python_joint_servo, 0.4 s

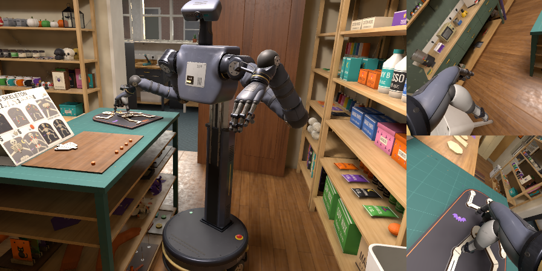R joints -44 15 67 129 26 -81 37, 134 -605 938, 0 -1 -100, 27 -96 1, 62, tips 15 -6 124, 15 99 126, 6 43 72, -10 41 63, -22 40 57. L joints 1 57 37 122 66 -100 10, 408 460 1126, 0 0 -100, -100 0 0, 96, tips 15 12 123, 21 -106 124, 4 -106 125, -13 -107 122, -28 -104 102. Torso joints 766. Base. Camera 1185 927 1382, -74 -60 -32, -64 77 3
right.servo_j([-0.770, 0.262, 1.162, 2.245, 0.461, -1.411, 0.651])
right.gripper.move(0.062)
right.move_thumb(0.015, -0.006, 0.124)
right.move_index(0.015, 0.099, 0.126)
right.move_middle(0.006, 0.043, 0.072)
right.move_ring(-0.010, 0.041, 0.063)
right.move_little(-0.022, 0.040, 0.057)
left.servo_j([0.021, 1.001, 0.643, 2.126, 1.149, -1.753, 0.173])
left.gripper.move(0.096)
left.move_thumb(0.015, 0.012, 0.123)
left.move_index(0.021, -0.106, 0.124)
left.move_middle(0.004, -0.106, 0.125)
left.move_ring(-0.013, -0.107, 0.122)
left.move_little(-0.028, -0.104, 0.102)
torso.move(0.766)
base.move(0.000, 0.000, 0.000)

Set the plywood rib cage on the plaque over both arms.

right.servo_j([-0.586, 0.422, 0.857, 2.295, 0.298, -1.568, 0.789])
right.move_middle(0.006, 0.043, 0.074)
right.move_ring(-0.010, 0.040, 0.065)
right.move_little(-0.021, 0.040, 0.059)
left.servo_j([0.023, 1.003, 0.642, 2.125, 1.150, -1.753, 0.174])
